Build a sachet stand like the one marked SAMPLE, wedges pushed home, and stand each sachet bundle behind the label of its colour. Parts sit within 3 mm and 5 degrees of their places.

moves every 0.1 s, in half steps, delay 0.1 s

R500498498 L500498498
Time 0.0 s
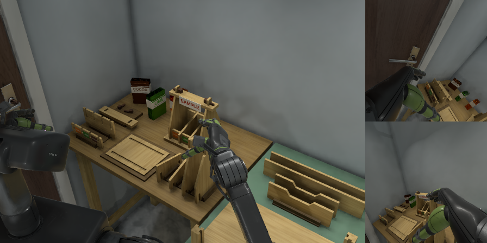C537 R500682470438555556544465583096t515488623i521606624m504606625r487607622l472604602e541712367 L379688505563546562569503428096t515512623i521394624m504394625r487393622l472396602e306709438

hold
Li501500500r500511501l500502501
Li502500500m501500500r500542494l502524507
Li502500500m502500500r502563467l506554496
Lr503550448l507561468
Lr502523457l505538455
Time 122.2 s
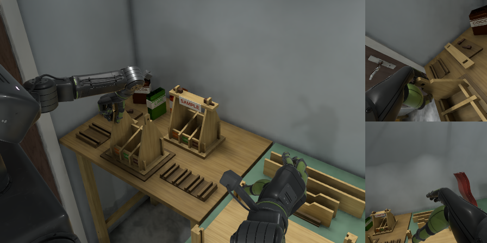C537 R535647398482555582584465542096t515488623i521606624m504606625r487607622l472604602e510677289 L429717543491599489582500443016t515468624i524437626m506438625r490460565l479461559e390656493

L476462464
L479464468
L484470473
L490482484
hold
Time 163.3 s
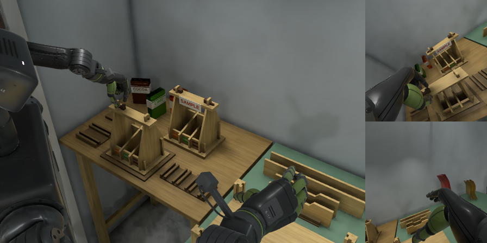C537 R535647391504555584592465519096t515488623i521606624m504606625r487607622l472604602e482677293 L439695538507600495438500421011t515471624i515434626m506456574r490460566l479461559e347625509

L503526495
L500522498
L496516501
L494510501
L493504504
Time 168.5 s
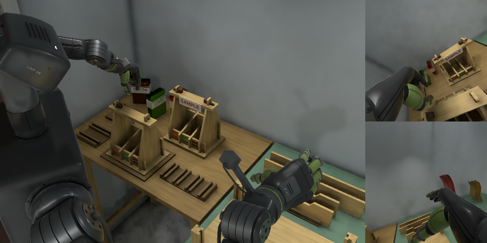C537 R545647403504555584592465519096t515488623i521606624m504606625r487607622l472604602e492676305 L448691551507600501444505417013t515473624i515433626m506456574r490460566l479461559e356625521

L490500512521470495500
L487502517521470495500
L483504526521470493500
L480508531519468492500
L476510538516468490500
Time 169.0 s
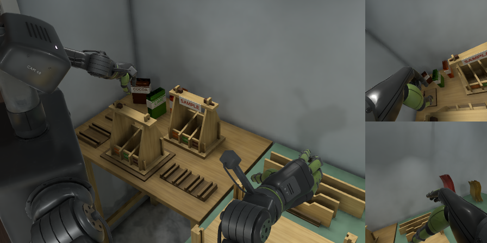C537 R545647403504555584592465519096t515488623i521606624m504606625r487607622l472604602e492676305 L445692557510597522469524408014t515473624i515433626m506456574r490460566l479461559e359627524

L473512545516468488500
L472514549514468489500
L469516554512466487500
L466520559509466486500
L464524561507468484500
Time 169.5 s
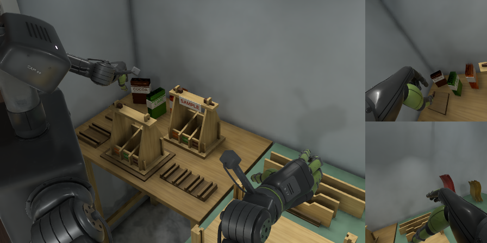C537 R545647403504555584592465519096t515488623i521606624m504606625r487607622l472604602e492676305 L438697571511592537502537407014t515473624i515433626m506456574r490460566l479461559e362630527

L463528564505468485500
L463530564500466484500
L465534563498466484500
L467538563497468484500
L466544561495468485500
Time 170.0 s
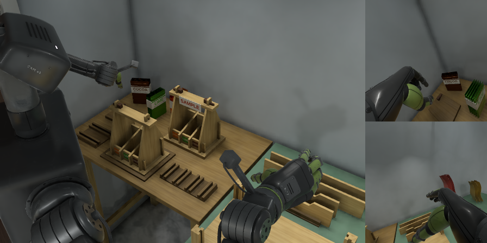C537 R545647403504555583592465519096t515488623i521606624m504606625r487607622l472604602e492676305 L429706589512590542535535413014t515473624i515433626m506456574r490460566l479461559e366634529

L469546556492468483500
L472550549488468484500
L473554545487468487500
L478558540485470487500
L483560534483470487500
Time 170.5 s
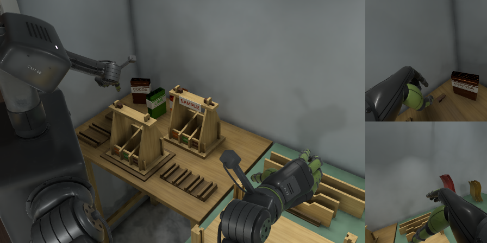C537 R545647403504555583592465519096t515488623i521606624m504606625r487607622l472604602e492676305 L421721604513592536564520426014t515473624i515433626m506456574r490460566l479461559e374640533

L487562525481470490500
L492562518481472490500
L494552511484478493500
L497540505487484495500
L498520498493490497500
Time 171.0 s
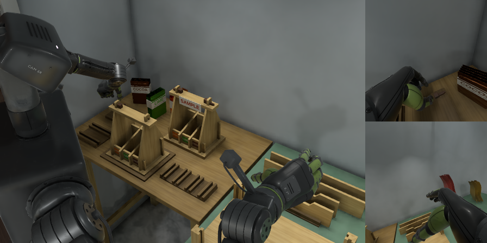C537 R545647403504555583592465519096t515488623i521606624m504606625r487607622l472604602e492676305 L418738609514596523581502442014t515473624i515433626m506456574r490460566l479461559e386650537

L497504497498496500500
L498498498
hold
hold
hold
L502510502500504500500
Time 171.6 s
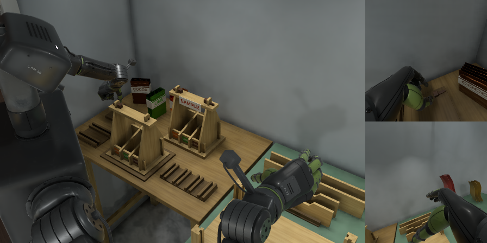C537 R545647403504555583592465519096t515488623i521606624m504606625r487607622l472604602e492676305 L418740609514597522583500444014t515473624i515433626m506456574r490460566l479461559e389652537

L503522505498506500500
L503528505498506500500
L503528505
L505528505e529518500
L505526505
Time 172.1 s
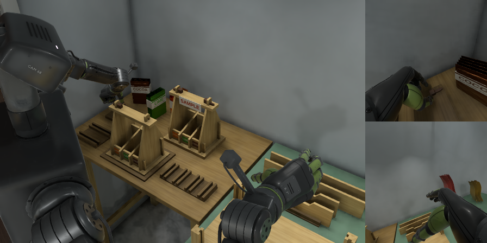C537 R545647403504555583592465519096t515488623i521606624m504606625r487607622l472604602e492676305 L419746611514597520581500441014t515473624i515433626m506456574r490460566l479461559e393656537

L503512503
L498504498500500500500
hold
hold
hold
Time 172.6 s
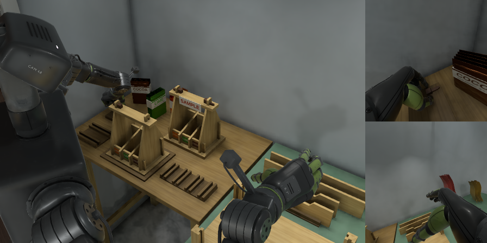C537 R545647403504555583592465519096t515488623i521606624m504606625r487607622l472604602e492676305 L420751612515597520581500441014t515473624i515433626m506456574r490460566l479461559e397659537

hold
hold
hold
L502496498
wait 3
Lt500494500i500507500
hold
Li500507500
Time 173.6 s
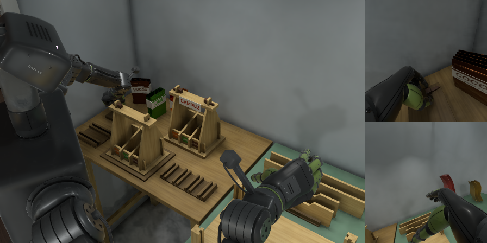C537 R545647403504555583592465519096t515488623i521606624m504606625r487607622l472604602e492676305 L420750612515597520581500441012t515472624i515434626m506456574r490460566l479461559e397659537

Lt500495500i501507500
Lt500496500i501507500
Lt500499500i500504499
Lt500495498i501507497m500500499r500500499l500500499
Lt501490496i502510495m500500497r500500497l501500497
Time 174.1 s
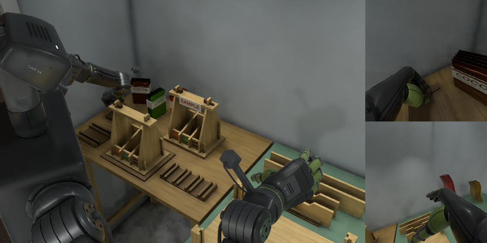C537 R545647403504555583592465519096t515488623i521606624m504606625r487607622l472604602e492676305 L420750612514597520581500441004t515468625i516442627m506456574r490460566l479461559e397659537

Lt502487496i502511496
Lm500500497r500500497l501499497
Lm500500497r500500497l501500498
Li502512496m500500497l500500498
Lm500500497r500500497l500500498
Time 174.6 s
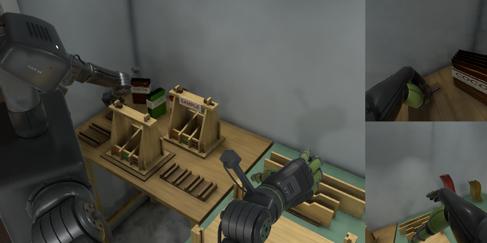C537 R545647403504555583592465519096t515488623i521606624m504606625r487607622l472604602e492676305 L420751612515597520581500441002t515467624i516443626m506456570r490460562l479460556e397659537

hold
L497488497m500500497r500499497l500499498
L497472497
L500460498m500500497l500499498
L500458498m500500497r499499499
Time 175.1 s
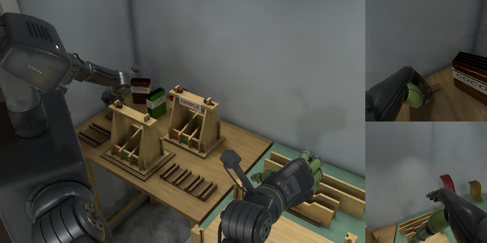C537 R545647403504555583592465519096t515488623i521606624m504606625r487607622l472604602e492676305 L420748612515597520581500441002t515467624i516443626m506456566r490459558l479460553e395657537

L500466498
L498480498
Lm500499499r500499499l500499499
hold
hold
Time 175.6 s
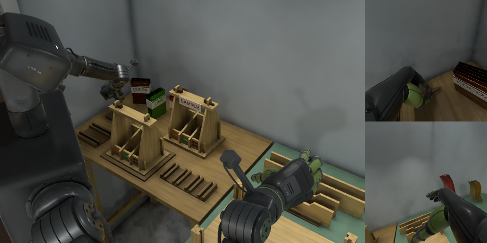C537 R545647403504555583592465519096t515488623i521606624m504606625r487607622l472604602e492676305 L420742612514597520581500441003t515467624i516443626m506455563r490458556l478458551e392654537

hold
L499496496
Le496508499
hold
Le493514495
hold
Le493516495
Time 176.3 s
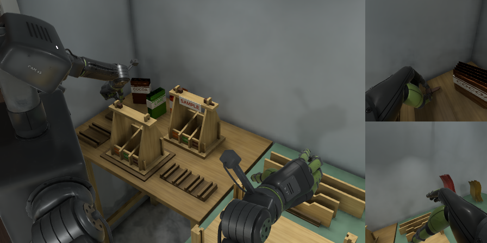C537 R545647403504555583592465519096t515488623i521606624m504606625r487607622l472604602e492676305 L420741612515597520581500441003t515467624i516443626m506455562r490458556l478458551e391656537

hold
L500498498e492518493
Le492522493
hold
Le495518495
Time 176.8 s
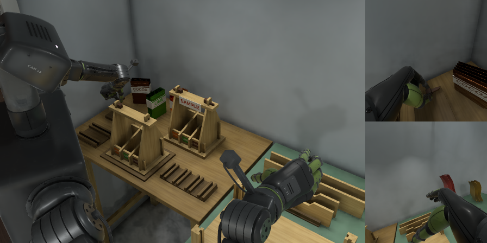C537 R545647403504555583592465519096t515488623i521606624m504606625r487607622l472604602e492676305 L420742612515597520581500441003t515467624i516443626m506455562r490458556l478458551e389660535

L501496496500500500500e492524492
Le494524491
hold
hold
L500498498
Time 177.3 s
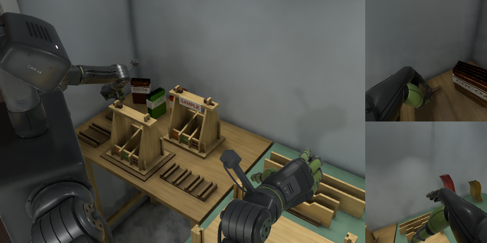C537 R545646403504555583592465519096t515488623i521606624m504606625r487607622l472604602e492676305 L420742612514597520581500442003t515467624i516443626m506455562r490458556l478458551e387664534

hold
Lt503488496i501511496r500499500
L500494498500502500500
L499476496500506500500
L499454494500512502500
L502428489499520504500
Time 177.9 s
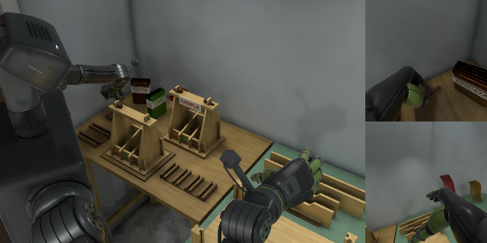C537 R545647403504555583592465519096t515488623i521606624m504606625r487607622l472604602e492676305 L420740611515597519580500440003t516466624i516443626m506455562r490457556l478458551e386663534

L506410480499528504500
L512406469499532504500
L515410458499534506500t501489497
L521418446497534507500
L523424438497534505500
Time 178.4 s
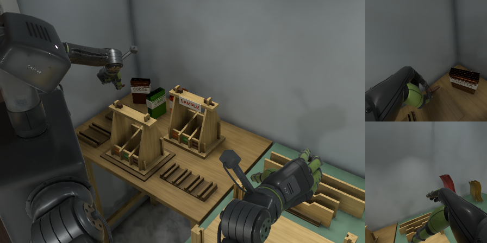C537 R545647403504555583592465519096t515488623i521606624m504606625r487607622l472604602e492676305 L423719605515598516562503422003t517466624i516442626m506455562r490457556l478458551e377639535

L525436429497534503500
L528442424497534503500
L529450420498534502500
L531456417498534502500
L532462415498534502500
